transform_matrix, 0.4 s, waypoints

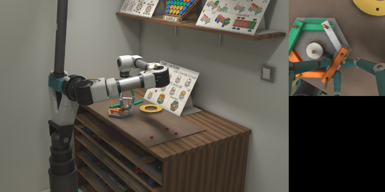R 440 -24 69, 0 0 -100, -5 -100 0, 19, tips 0 -19 199, 12 8 199, -12 8 198. Base. Camera -832 -1754 863, 60 73 -32, 77 -64 0
matrix: 0.999 -0.051 0.003 0.440 -0.051 -0.999 0.001 -0.024 0.003 -0.001 -1.000 0.069; gripper: 0.019; thumb: 0.000 -0.019 0.199; index: 0.012 0.008 0.199; middle: -0.012 0.008 0.198
base: 0.000 0.000 0.000

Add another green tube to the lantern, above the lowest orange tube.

matrix: 0.999 -0.051 0.003 0.444 -0.051 -0.999 0.001 -0.021 0.003 -0.001 -1.000 0.127; gripper: 0.036; thumb: 0.000 -0.025 0.199; index: 0.021 0.013 0.199; middle: -0.022 0.013 0.199
